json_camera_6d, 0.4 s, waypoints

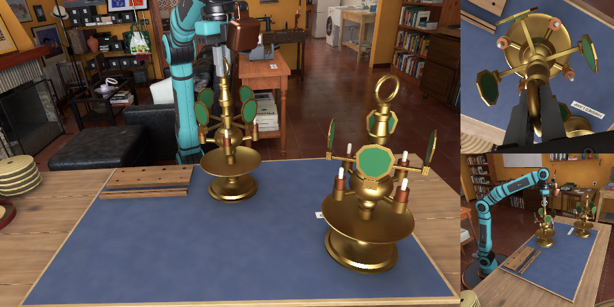R -19 -212 776, 7 88 47, 79 -34 51, 9. Base. Camera 1405, -8 -88 -47
{"arm": {"position": [-0.019, -0.212, 0.776], "rotation": [-0.608, -0.339, 0.718, 0.791, -0.340, 0.509], "gripper": 0.009}, "base": [0.000, 0.000, 0.000]}

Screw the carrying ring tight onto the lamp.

{"arm": {"position": [-0.018, -0.212, 0.776], "rotation": [-0.529, -0.372, 0.763, 0.846, -0.307, 0.436], "gripper": 0.001}, "base": [0.000, 0.000, 0.000]}
